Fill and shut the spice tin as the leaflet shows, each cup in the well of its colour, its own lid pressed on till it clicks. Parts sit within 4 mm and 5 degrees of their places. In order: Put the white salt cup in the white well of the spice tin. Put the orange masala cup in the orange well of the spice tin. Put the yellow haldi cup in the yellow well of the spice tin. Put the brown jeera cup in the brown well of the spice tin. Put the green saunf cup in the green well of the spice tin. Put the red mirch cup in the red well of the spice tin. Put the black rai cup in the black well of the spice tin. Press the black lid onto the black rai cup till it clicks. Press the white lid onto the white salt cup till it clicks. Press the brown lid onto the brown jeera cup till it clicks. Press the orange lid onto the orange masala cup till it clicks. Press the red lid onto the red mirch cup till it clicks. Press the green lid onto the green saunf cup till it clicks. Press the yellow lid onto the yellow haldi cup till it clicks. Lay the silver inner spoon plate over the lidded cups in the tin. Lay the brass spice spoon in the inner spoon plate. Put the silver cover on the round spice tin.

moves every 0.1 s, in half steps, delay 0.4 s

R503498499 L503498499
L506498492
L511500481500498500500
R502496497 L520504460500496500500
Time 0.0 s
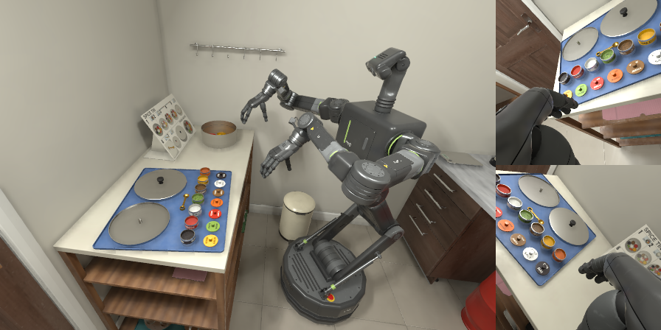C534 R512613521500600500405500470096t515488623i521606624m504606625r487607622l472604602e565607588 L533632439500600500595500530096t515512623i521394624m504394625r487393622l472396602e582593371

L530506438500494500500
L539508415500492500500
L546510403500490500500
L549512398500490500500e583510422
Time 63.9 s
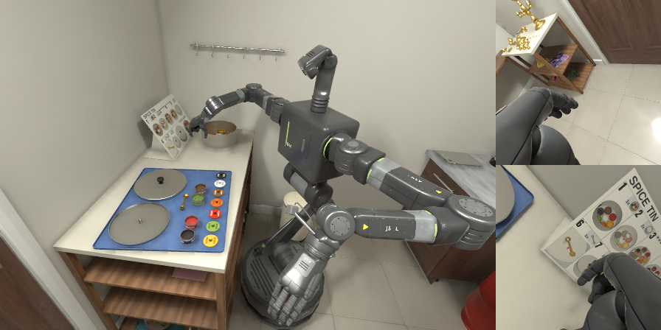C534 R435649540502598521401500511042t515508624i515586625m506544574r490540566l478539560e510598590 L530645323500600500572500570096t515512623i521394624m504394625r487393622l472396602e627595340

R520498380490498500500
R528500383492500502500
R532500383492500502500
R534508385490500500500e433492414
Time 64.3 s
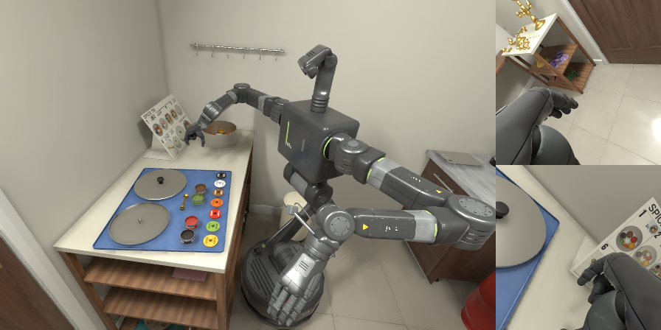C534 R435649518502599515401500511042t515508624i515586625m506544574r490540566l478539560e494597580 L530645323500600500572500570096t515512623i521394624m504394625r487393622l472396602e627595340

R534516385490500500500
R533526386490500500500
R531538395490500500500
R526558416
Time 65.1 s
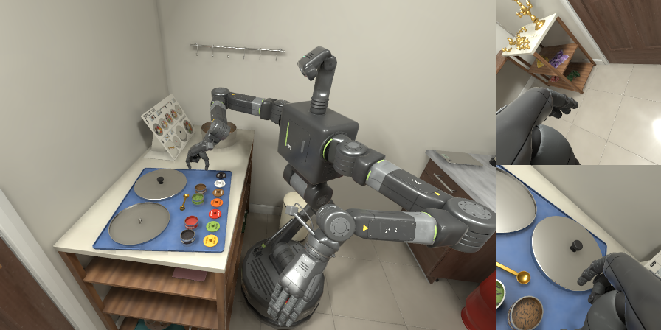C534 R447654472500600503401500511042t515508624i515586625m506544574r490540566l478539560e467596547 L530645323500600500572500570096t515512623i521394624m504394625r487393622l472396602e627597340

hold
hold
hold
hold
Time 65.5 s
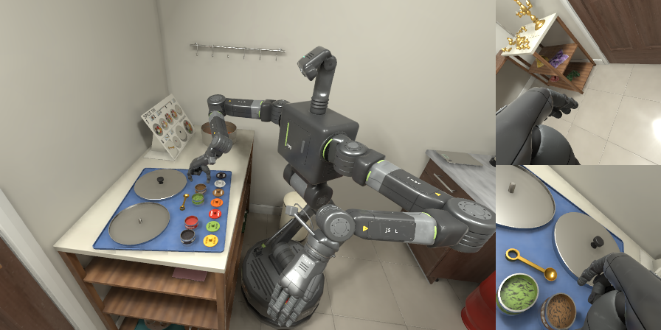C534 R450666463500600501401500511042t515508624i515586625m506544574r490540566l478539560e464603537 L530646323500600500572500570096t515512623i521394624m504394625r487393622l472396602e627597340

hold
R499498504
hold
R501498503
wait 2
R501508503e501498498
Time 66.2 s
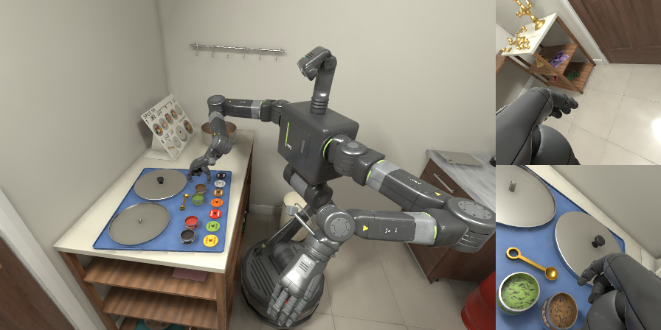C534 R450667463500600500401500511042t515508624i515586625m506544574r490540566l478539560e464603537 L530645323500600500572500570096t515512623i521394624m504394625r487393622l472396602e627597340

R501522503e501504498
R501540503498500499500e501514498
R501554503
R499546504
R499532502
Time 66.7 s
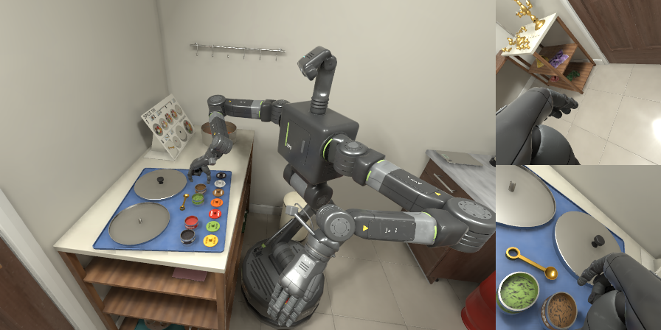C534 R450667463500600500401500511042t515508624i515586625m506544574r490540566l478539560e464603537 L530645323500600500572500570096t515512623i521394624m504394625r487393622l472396602e627596340

R499516502
hold
hold
Rt500502500i500497500
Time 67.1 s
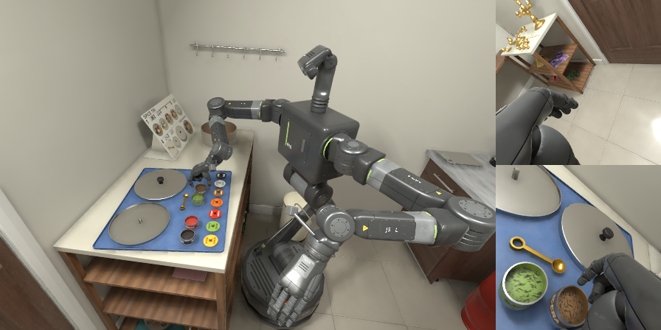C534 R450675463500600500401500511042t515508624i515586625m506544574r490540566l478539560e464607537 L530646323500600500572500570096t515512623i521394624m504394625r487393622l472396602e627596340

Rt500504500i500495500
Ri500495500
Rt500504500i500495500
Rt500504500i500495500
Ri500495500
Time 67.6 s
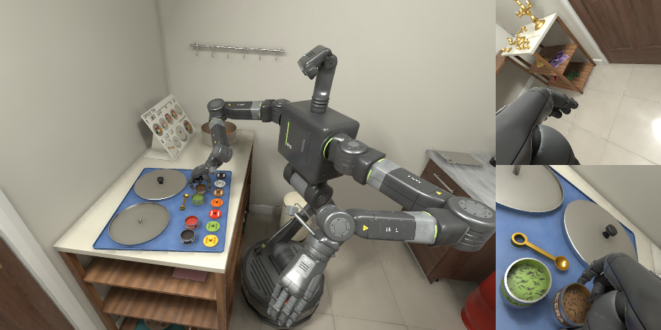C534 R450678463500600500401500511042t515508624i515585625m506544574r490540566l478539560e464608536 L530645323500600500572500570096t515512623i521394624m504394625r487393622l472396602e627596340

Rt500499500i500499500
Rt500507499i500493499m500500499r500501499l501500499
Rt501515498i501485498m500500497r500500497l501500497
Rt502521497i502480496
